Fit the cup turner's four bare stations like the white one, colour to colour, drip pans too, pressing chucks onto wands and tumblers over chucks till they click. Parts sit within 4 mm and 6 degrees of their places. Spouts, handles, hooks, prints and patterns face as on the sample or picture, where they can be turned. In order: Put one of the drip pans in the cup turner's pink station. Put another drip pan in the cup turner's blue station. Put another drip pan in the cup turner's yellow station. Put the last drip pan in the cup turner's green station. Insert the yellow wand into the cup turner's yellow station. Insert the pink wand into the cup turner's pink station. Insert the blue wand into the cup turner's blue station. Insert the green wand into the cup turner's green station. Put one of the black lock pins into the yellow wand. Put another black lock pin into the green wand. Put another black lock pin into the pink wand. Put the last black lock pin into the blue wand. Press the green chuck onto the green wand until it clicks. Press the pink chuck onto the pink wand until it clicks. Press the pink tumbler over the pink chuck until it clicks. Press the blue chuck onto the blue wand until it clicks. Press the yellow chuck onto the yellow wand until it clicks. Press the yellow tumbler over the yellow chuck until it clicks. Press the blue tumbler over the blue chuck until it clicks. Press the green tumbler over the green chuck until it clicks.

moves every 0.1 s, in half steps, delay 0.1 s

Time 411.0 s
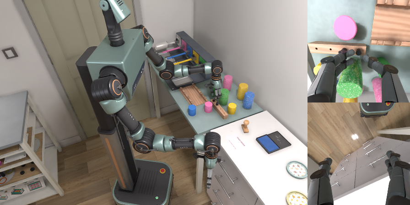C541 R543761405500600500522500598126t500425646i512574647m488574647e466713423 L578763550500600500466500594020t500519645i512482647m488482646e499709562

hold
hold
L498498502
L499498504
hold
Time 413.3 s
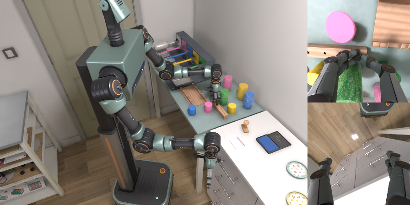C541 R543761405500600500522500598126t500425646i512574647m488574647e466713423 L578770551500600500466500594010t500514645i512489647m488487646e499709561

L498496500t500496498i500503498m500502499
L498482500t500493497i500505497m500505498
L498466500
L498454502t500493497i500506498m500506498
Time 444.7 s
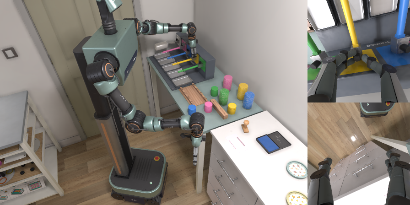C541 R531761437500600500522500597126t500425646i512574647m488574647e454713454 L557746663508600503492498600018t500518645i512484646m488481646e474673648

L491454467500494502500t500519500i500481500m500483500
L495458439499488506500
L507470411499486506500i500498500
L517482393499484506500
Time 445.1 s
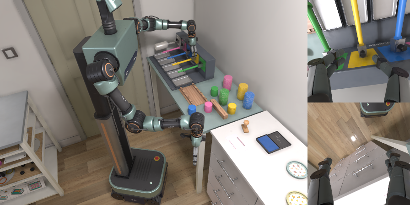C541 R531761437500600500522500597126t500425646i512574647m488574647e454713454 L556738657507600503488498599068t500542645i512457646m488458646e473667651

L525492385497482505500i500500501
L528496390497482503500
L530504390500482502500
L532512392500482502500
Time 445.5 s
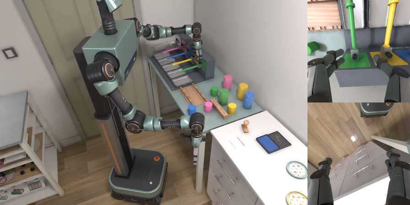C541 R531761437500600500522500597126t500425646i512574647m488574647e454713454 L561736634503600502476499597069t500544645i512457647m488457646e480683640

L536522393498482502500
L538532400498484502500
L540540400500484502500
L542542405500484500500
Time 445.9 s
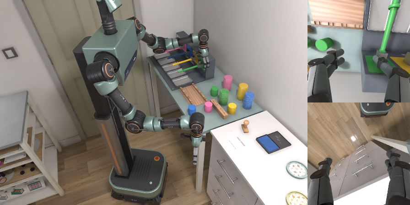C541 R531761437500600500522500597126t500425646i512574647m488574647e454713454 L569741612501600501464499593069t500544645i512457647m488457646e490696619

L542548403498482500500
L538548410498484498500
L538550412500484498500
L534548419500484500500
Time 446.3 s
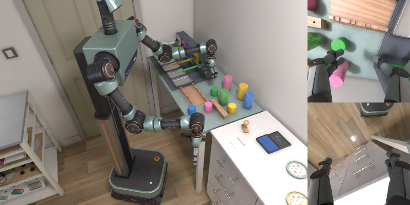C541 R531761437500600500522500597126t500425646i512574647m488574647e454713455 L578751592500600500453500588069t500544645i512457647m488457646e499700598

L526540438500486500500
L515532458498490498500
L506518481
hold
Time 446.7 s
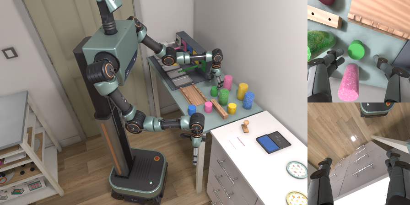C541 R531761437500600500522500597126t500425646i512574647m488574647e454713455 L584760580500600501445499583069t500544645i512457647m488457646e505698585

hold
hold
hold
hold
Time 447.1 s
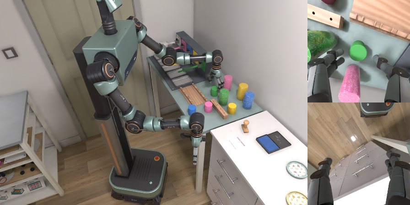C541 R531761437500600500522500597126t500425646i512574647m488574647e454713454 L585761578501600500444500583069t500544645i512457647m488457646e505698585

hold
L500496502
hold
hold
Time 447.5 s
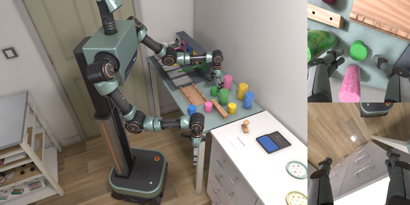C541 R531761437500600500522500597126t500425646i512574647m488574647e454713454 L585761578501600500444500583069t500544645i512457647m488457646e505698585

hold
L496522499t500495501i500505500m500505501
L496544499502498502500
L494552499t500495500i500505500m500505500
L498538500t500495500i500505500m500505500
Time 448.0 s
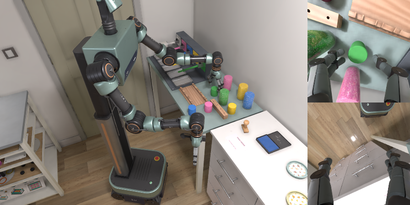C541 R531761437500600500522500597126t500425646i512574647m488574647e454713454 L585766578500600500443500582063t500540646i512460647m488460647e506697584

L496520501t500495500i500505500m500505500
Lt500495500i500505500m500505500
L496498501t500495500i500505500m500505500
Lt500495500i500505500m500505500
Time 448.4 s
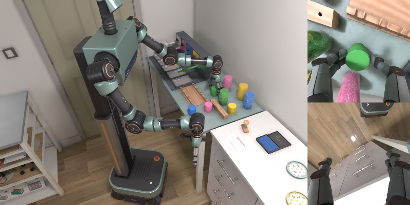C541 R531761437500600500522500597126t500425646i512574647m488574647e454713454 L585772578499600500443499582052t500535646i512465647m488466647e507696583

L498498500t500495500i500505500m500505500
Lt500499500i500501500m500501500
Lt500487497i500510498m500510498
L498494500t500474491i500519494m500519494
L496480499t500466485i500526491m500527491
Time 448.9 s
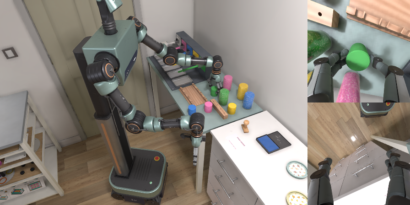C541 R531761437500600500522500597126t500425646i512574647m488574647e454713454 L585772578499600501443499582045t500531646i512469647m488469647e507696583

L496466501500500498500t500467486
L487462503506502491500t500467486i500527491m500527491
L472464506512504484500
L457470509515506477500
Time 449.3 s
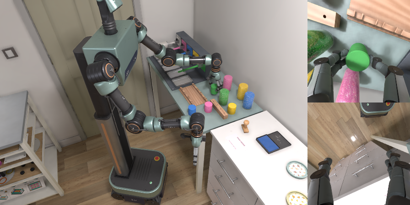C541 R531761437500600500522500597126t500425646i512574647m488574647e454713454 L583766579503600503444499583043t500530645i512470646m488470646e504699584

L448472513518508473500
L439478515521508472500
L433480516521508472500
L429484517521508470500
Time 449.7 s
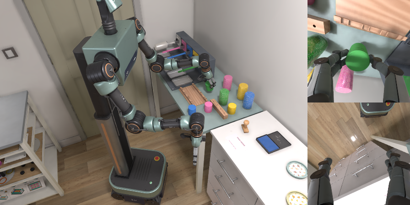C541 R531761437500600500522500597126t500425646i512574647m488574647e454713454 L573761582523596516448498586043t500530645i512470646m488470646e484711587

L426486519521510470500
L424488520521510470500
L422490522521508468500
L422494522521508468500
